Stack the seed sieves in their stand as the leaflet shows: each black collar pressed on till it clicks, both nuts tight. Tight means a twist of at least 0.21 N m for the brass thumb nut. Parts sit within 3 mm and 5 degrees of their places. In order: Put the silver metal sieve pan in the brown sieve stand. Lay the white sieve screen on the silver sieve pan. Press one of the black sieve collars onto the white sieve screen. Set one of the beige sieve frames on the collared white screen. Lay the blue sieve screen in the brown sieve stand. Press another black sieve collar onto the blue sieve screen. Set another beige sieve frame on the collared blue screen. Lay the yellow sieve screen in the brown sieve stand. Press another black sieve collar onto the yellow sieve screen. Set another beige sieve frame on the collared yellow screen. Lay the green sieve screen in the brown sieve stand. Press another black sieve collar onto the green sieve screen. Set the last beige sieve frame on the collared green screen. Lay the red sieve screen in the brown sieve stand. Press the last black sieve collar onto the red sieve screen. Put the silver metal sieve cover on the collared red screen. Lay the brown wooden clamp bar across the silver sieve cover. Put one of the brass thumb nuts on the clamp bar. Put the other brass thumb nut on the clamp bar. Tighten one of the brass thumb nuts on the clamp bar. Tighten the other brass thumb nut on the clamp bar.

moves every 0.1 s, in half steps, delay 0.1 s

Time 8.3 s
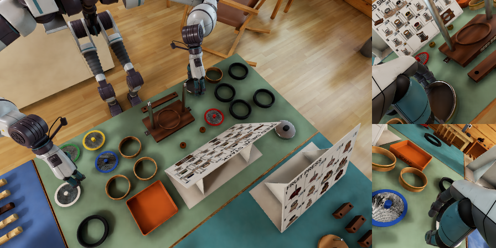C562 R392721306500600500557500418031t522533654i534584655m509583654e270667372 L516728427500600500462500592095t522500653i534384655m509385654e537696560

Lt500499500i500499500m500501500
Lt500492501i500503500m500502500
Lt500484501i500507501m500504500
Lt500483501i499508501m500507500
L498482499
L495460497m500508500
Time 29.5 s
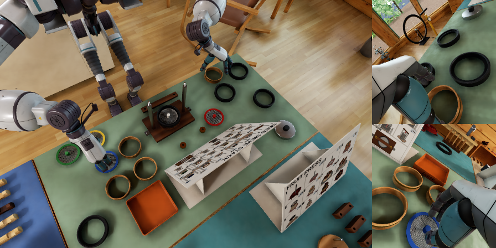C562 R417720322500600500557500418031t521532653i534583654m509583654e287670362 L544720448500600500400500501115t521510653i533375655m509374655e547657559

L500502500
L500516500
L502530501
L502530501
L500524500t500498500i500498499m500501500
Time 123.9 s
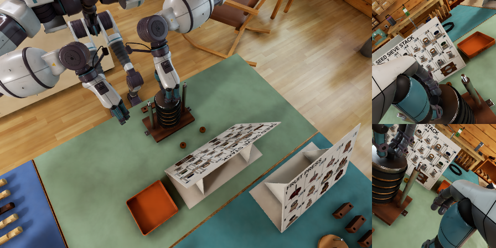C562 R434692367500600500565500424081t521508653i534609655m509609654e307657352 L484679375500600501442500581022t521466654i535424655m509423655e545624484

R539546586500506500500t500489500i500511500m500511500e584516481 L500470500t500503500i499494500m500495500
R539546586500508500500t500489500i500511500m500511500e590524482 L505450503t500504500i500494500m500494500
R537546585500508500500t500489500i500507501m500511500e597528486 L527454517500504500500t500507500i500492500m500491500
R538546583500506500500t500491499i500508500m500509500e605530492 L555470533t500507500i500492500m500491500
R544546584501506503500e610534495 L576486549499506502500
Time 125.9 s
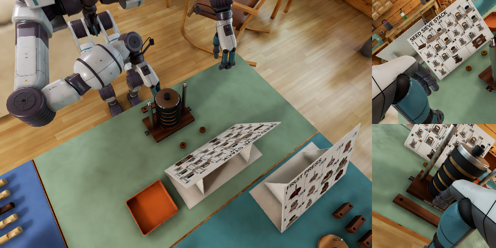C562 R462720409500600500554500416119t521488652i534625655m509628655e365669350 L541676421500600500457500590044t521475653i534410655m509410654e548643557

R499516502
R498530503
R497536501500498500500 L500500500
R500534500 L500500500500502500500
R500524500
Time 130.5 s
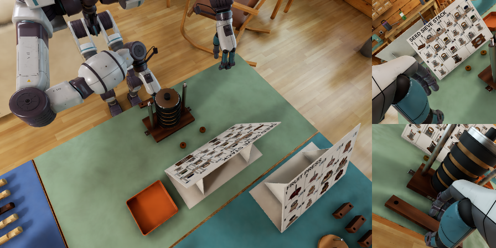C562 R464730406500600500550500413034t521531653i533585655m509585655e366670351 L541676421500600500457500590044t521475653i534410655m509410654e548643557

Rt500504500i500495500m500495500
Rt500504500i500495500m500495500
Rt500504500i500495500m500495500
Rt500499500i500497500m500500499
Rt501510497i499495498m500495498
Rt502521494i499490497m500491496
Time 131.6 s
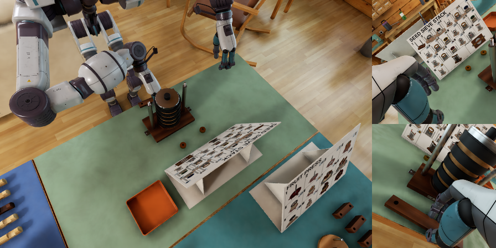C562 R464730406500600500550500413022t522536653i533579654m509579654e366670351 L541676421500600500457500590044t521475653i534410655m509410654e548643557

R500432500e503458495
R499408502500498500500e503446495
R497398501500496500500e500440496
R498394499499496502500e500438496
R501396494501494503500e495430497
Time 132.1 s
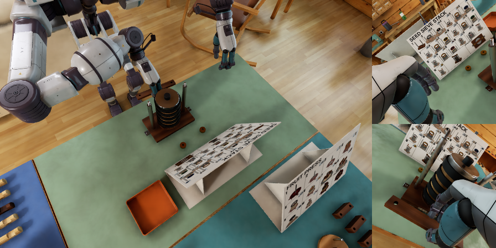C562 R463709406500600500551500414022t522536653i533579655m509579654e366658349 L541676421500600500457500590044t521475653i534410655m509410654e548643557

R506398485502494501500e483402497
R512400475500494500500e478398502
R520404461500496500500e477432501
R526414446500496500500e477456501
R530428434e479470500
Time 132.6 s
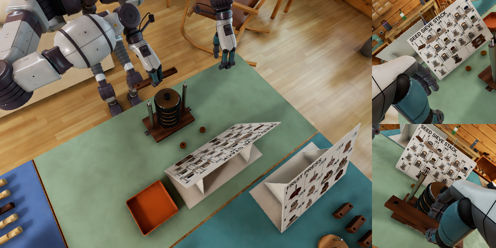C562 R467682399500600500555500417022t522536653i533579655m509579654e362636349 L540676421500600500457500590044t521475653i534410655m509410654e548642557

R536432428500498500500e483472502 Le497494501
R540444421500498500500e488482500
R541456420501498498500e488486500
R536480428501498498500
R531494444
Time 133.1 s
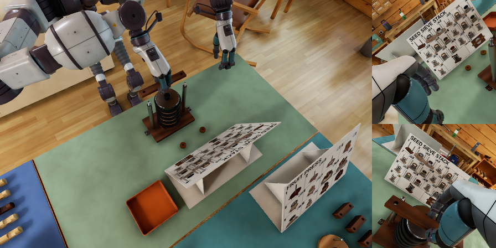C562 R477666379499600501557501418022t522536653i533579655m509579654e359630350 L541676421500600500457500590044t521475653i534410655m509410654e548643557

R517506470
hold
hold
R499500502498500499500
R500502500
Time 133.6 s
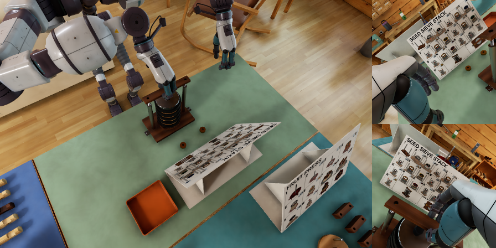C562 R480666373500600500558500418022t522536653i533579655m509579654e359631349 L540676421500600500457500590044t521475653i534410655m509410654e548642557

R502504501500498500500
R501508503500496500500
R499508502500496500500
R500506500
R500506500
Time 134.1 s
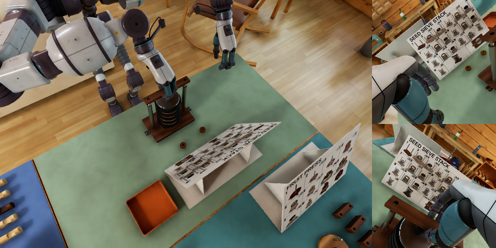C562 R480668374500600500560500420022t522536653i533579655m509579654e359632349 L541676421500600500457500590044t521475653i534410655m509410654e548642557

R500510500
R500512500
R500512500
R500508500
hold
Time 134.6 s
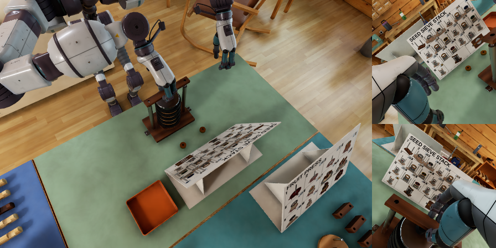C562 R480671374500600500560500420022t522537653i533579655m509579654e359634349 L541676421500600500457500590044t521475653i534410655m509410654e548642557

hold
R500510500
R500516500
R500518500
R500518500
R502518501
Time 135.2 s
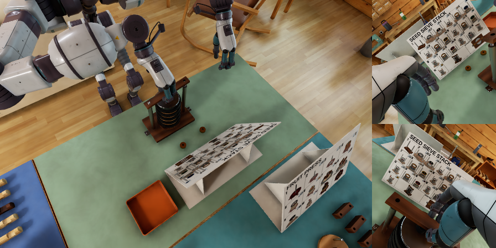C562 R480672373501600501559500420022t521537653i533579655m509579654e358635349 L540676421500600500457500590044t521475653i534410655m509410654e548642557

R502520501e500500500
R502520501
hold
hold
hold
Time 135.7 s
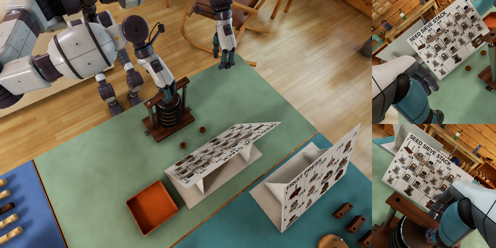C562 R480673374501600500559500420022t521537653i533579655m509579654e358634349 L540676421500600500457500590044t521475653i534410655m509410654e548642557

R502514501
R502508501
R502504501
R502500501
R503500499500502500500
hold
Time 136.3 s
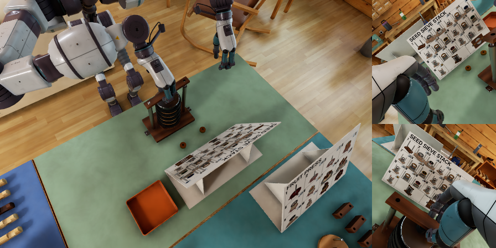C562 R480672373500600500559500419022t521537653i533579655m509579654e358634349 L540676421500600500457500590044t521475653i534410655m509410654e548642557

R503500499499502502500
hold
hold
R500504500
R500508500
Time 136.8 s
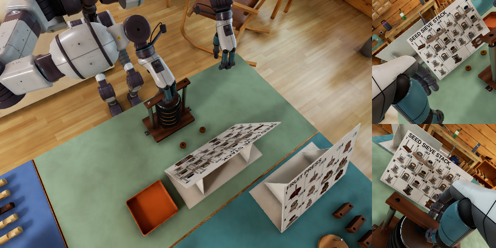C562 R480673373500600500558500419022t522537653i533579655m509579654e359634349 L541676421500600500457500590044t521475653i534410655m509410654e548642557

R500510500
R500510500
R500508500
R500506500
R500504500
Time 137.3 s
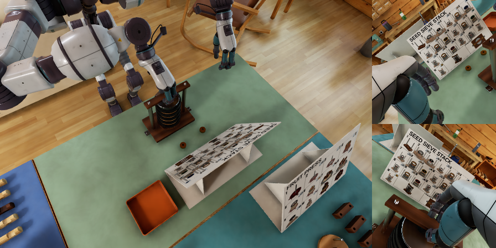C562 R480675373499600500558500419022t522537653i533579655m509579654e359635349 L541676421500600500457500590044t521475653i534410655m509410654e548642557

R500504500
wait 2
R500502500t501514496i499493498m500493498
Rt499500500i500499500m500499500
R500500500t500499500i500501500m500501500
hold
Rt500500499i500501500m500501500
R500498500i500501500m500501500
Rt500496500i500506500m500505500
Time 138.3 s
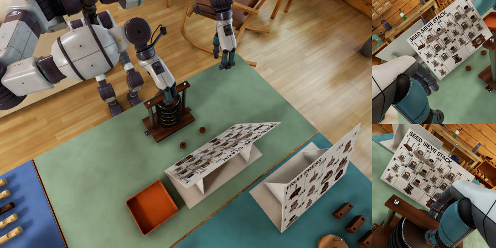C562 R480675373500600500558500419026t522534653i534581655m509580654e359635349 L541676421500600500457500590044t521475653i534410655m509410654e548642557

R500494500t500498501i500503500m500503500
R501472498500498500500t500495501i500505500m500505500
R504452493500494500500t500494500i500506499m500506500e498474503
R514460478500482500500t500495500i500505500e488482500
R525482464500470500500i500503500
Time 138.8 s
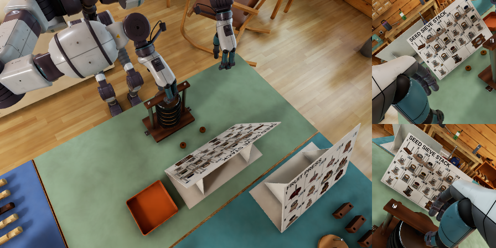C562 R481669373500600500560500420037t521529653i534587655m509586654e359632349 L541676421500600500457500590044t521475653i534410655m509410654e548642557

R529500457501464498500
R531510458501462498500
R528518458501462498500
R526526462501462498500
R524538465501462498500e493538496
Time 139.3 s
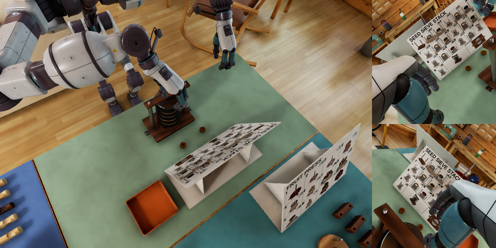C562 R488668362499600500582501443044t521526653i534590655m509590654e357637348 L541676421500600500457500590044t521475653i534410655m509410654e548643557

R522550469500462500500e495536497
R520558472500462500500
R519566474501462498500
R516570475501462498500
R514572478501462498500
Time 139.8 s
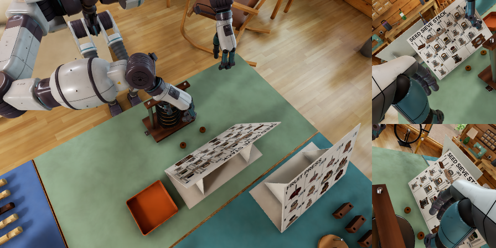C562 R494682354499600500597501476044t521526653i534590655m509590654e357648348 L541676421500600500457500590044t521475653i534410655m509410654e548642557

R515570481501462498500
R515566481501462498500e516542504
R516564479500462500500
R515564477500462500500
R518572476500464500500
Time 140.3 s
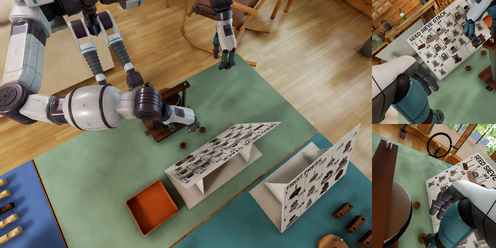C562 R498700348500600500599500513044t521526653i534590655m509590654e361661349 L541676421500600500457500590044t521475653i534410655m509410654e548642557

R519578474500466500500
R516574479500474500500
R511562485500486500500e522526510
R507534492
R502510497498500499500
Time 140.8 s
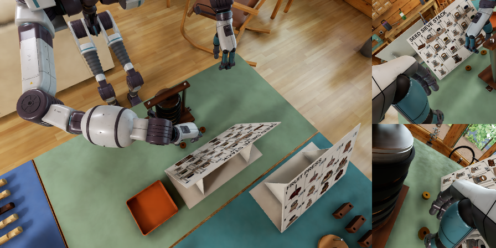C562 R503719342500600501592500538044t521526653i534590655m509590654e371673352 L541676421500600500457500590044t521475653i534410655m509410654e548642557

hold
hold
R490516501
R483532502
R488532500
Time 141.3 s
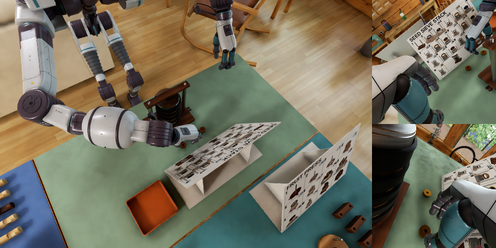C562 R503721342500600500592500538044t521526653i534590655m509590654e370674352 L541676421500600500457500590044t521475653i534410655m509410654e548642557

R497522498
R500520500
R502522501t500503500i500497500m500499500
R500516500t500506500i500494500m500496500
R500510500t500506500
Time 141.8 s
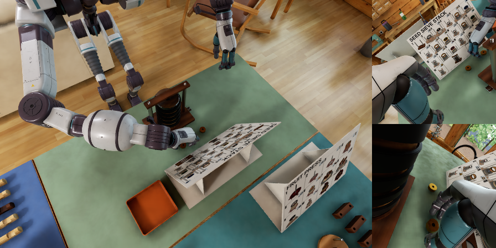C562 R501729342500600500592500538042t521527653i534589655m509589654e369679353 L541676421500600500457500590044t521475653i534410655m509410654e548642557

Rt500505500i500494500m500496501
Rt500505500i500494500m500496501
Rt500505500i500494500m500495500
Rt500506500i500494500m500494500
Rt500506500i500493500m500494500
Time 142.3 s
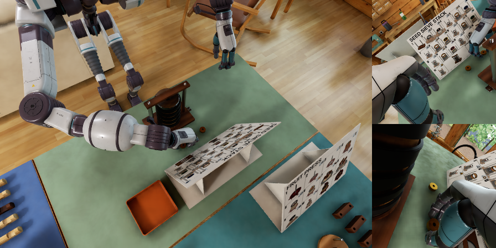C562 R501729342500600500592500538029t521532654i534580655m509582655e369679353 L540676421500600500457500590044t521475653i534410655m509410654e548642557

Rt500507500i500493500m500495500
Rt500508499i500493499m500494499
R500508500t500505499i500497499m500498499
Rt501511497i499496498m500497498
Rt502517496i498494498m499495498
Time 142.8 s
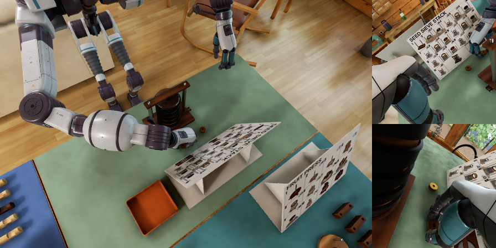C562 R501729342500600500592500538022t521533654i534574655m509577655e369678353 L540676421500600500457500590044t521475653i534410655m509410654e548642557

R500502500t502520494i498492497m499493497
R500474500t502519495
R500438500i499491497m500492497e498466492
R493408496500504500500t502515496e491448488
R483398497500508500500t501512497i499493498m500494498e480448487
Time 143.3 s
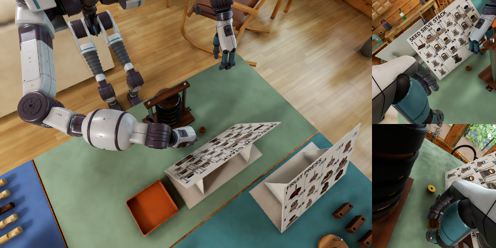C562 R501723342500600500592500538020t521536653i534575655m509577655e369675352 L541676421500600500457500590044t521475653i534410655m509410654e548642557

R473400499500514500500t501513497m499493498e467450486
R465404501500518500500t502515496i498492498m499493497e458452485
R456408512500522500500t502517496m499492497e446450486
R452410524502524501500i498491497e441450487
R451412530500526500500m500492497e441450490
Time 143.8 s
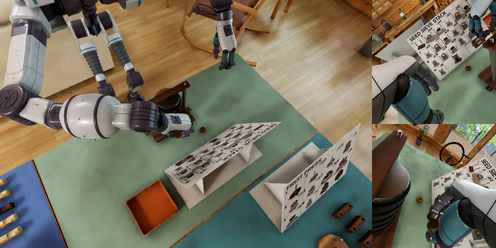C562 R493697343500600500597500525020t521536654i534575655m509577655e358661348 L541676421500600500457500590044t521475653i534410655m509410654e548642557

R450418536500528500500t502517495e439450494
R449418538502528501500e445450496
R448420540502530501500e445450499
R444428542500530500500e449452501
R442436546500528500500e448458503
